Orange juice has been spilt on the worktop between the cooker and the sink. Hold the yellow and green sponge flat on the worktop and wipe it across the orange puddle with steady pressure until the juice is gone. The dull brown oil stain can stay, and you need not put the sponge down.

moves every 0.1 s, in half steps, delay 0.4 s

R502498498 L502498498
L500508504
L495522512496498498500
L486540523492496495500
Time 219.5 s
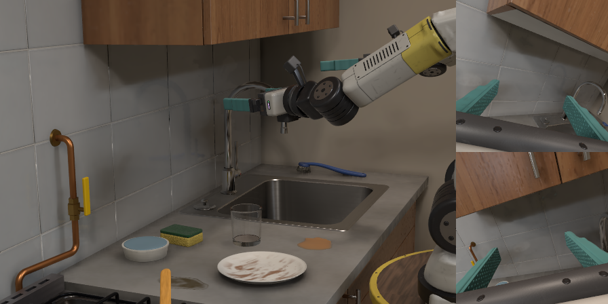C512 R562545747403507523524507597110e677514663 L510555670440507580579491561110e624511586

L480558532491496493500
L474574537487494489500
L471582543483492486484
L469584545480490484500
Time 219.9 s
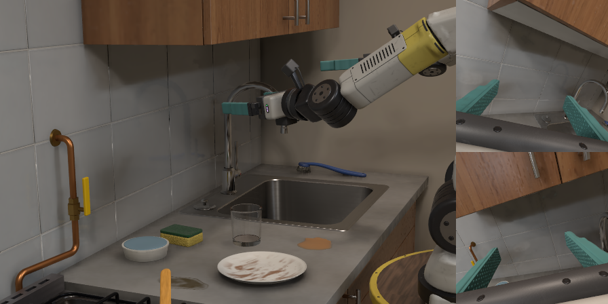C512 R562544747403507523524508597110e677514663 L509559672439509579578491562110e622510587

L467584545478488482500
L474570537482490484500
L483546524487494489500
L490530517491496493500
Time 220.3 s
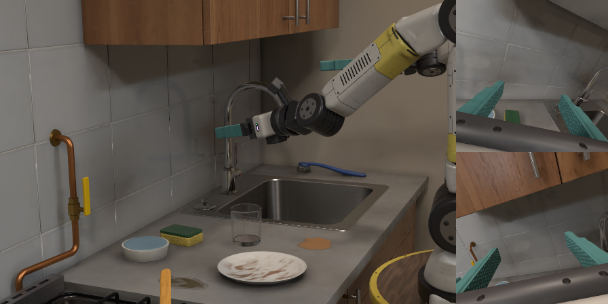C512 R562544747403507523524508597110e677515663 L502576681437524574574491566094e609509593

L491528513491496493500
L489528513491496493500
L488530515491496493500e479504530
L488528515493496493500e485502543
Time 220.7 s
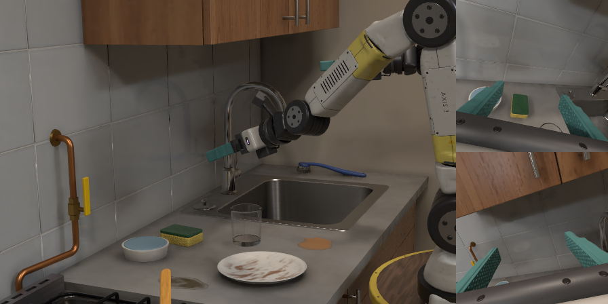C512 R562544747403507523524508597110e677515663 L496590689436539566569492572094e596510599

L490526517493496493500e491502547
L488526515491496493500e489504547
L488526515491496493500e489506547
L486526515492496495500
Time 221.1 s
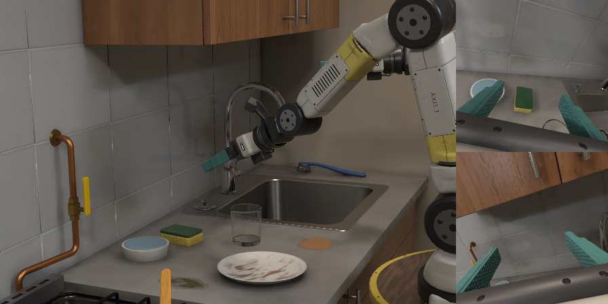C512 R562544747403507523524508597110e677515663 L494597693437547561566493574094e590511604

L482538522491494493500
L472558535485492486500
L463570546482492484500
L456574550481492486500
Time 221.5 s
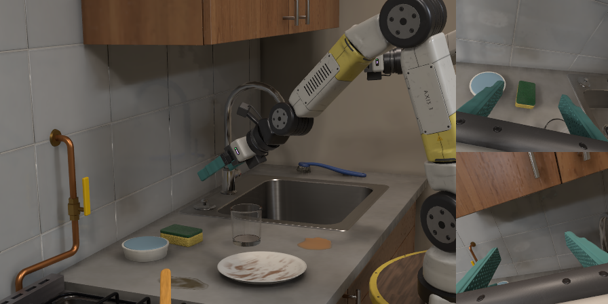C512 R562544747403507523524508597110e677515663 L491603696438555556564495577094e588511614

L457566546485492490500
L461554542492496495500e451544559
L468540535496498498500e452538535
L475526524e465528522
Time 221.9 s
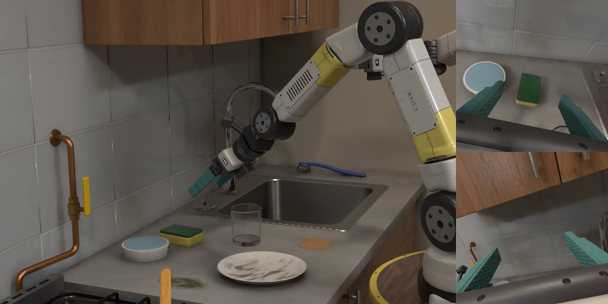C512 R562544748403507523524508597110e677515663 L483616705441567545559498581094e581516630

L487514513
L496504504
L500498500
hold
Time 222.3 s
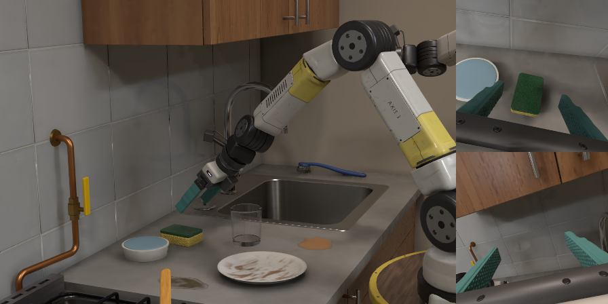C512 R562544748403507523524508597110e677515663 L475628714443572539556501583094e571525644

hold
hold
hold
L502496496
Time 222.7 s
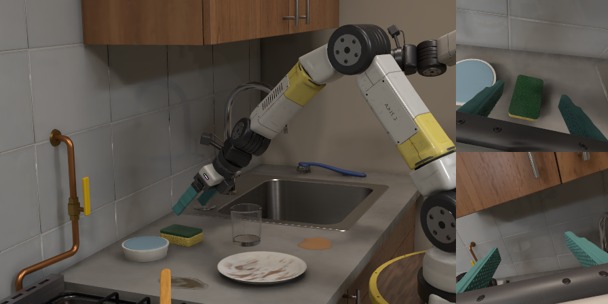C512 R562544748403507523524508597110e677515663 L473629716442572539557500583094e568527646

hold
hold
hold
L494512501
